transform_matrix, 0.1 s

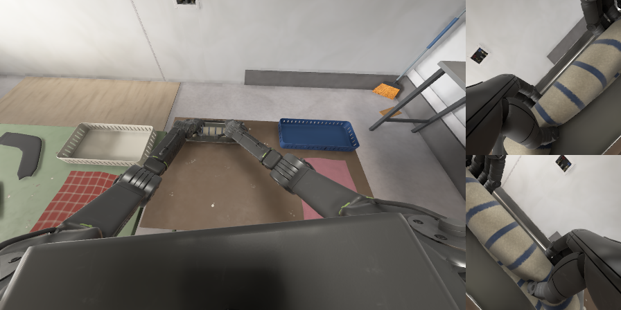R 645 -27 23, 16 1 -99, 98 5 16, 20, tips 13 21 105, 17 55 106, 3 51 106, -10 47 102, -24 48 92. L 663 119 23, 15 -4 -99, -94 29 -16, 20, tips 13 -21 104, 17 -57 105, 3 -52 105, -11 -49 102, -23 -51 92. Base. Head -5 60. Camera 121 -5 691, 49 -4 -87, -8 -100 0
right matrix: -0.053 0.985 0.164 0.645 0.999 0.052 0.010 -0.027 0.002 0.165 -0.986 0.023; gripper: 0.020; thumb: 0.013 0.021 0.105; index: 0.017 0.055 0.106; middle: 0.003 0.051 0.106; ring: -0.010 0.047 0.102; little: -0.024 0.048 0.092
left matrix: -0.292 -0.944 0.153 0.663 -0.957 0.289 -0.041 0.119 -0.006 -0.158 -0.987 0.023; gripper: 0.020; thumb: 0.013 -0.021 0.104; index: 0.017 -0.057 0.105; middle: 0.003 -0.052 0.105; ring: -0.011 -0.049 0.102; little: -0.023 -0.051 0.092
base: 0.000 0.000 0.000
head: -0.083 1.050

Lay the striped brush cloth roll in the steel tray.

right matrix: -0.053 0.985 0.163 0.646 0.999 0.052 0.011 -0.026 0.002 0.164 -0.987 0.023; gripper: 0.005; thumb: 0.013 0.024 0.104; index: 0.017 0.055 0.105; middle: 0.003 0.049 0.105; little: -0.024 0.049 0.092
left matrix: -0.292 -0.944 0.152 0.663 -0.956 0.289 -0.041 0.118 -0.005 -0.157 -0.988 0.023; gripper: 0.018; thumb: 0.012 -0.023 0.104; index: 0.017 -0.056 0.105; middle: 0.003 -0.051 0.105; ring: -0.011 -0.050 0.102
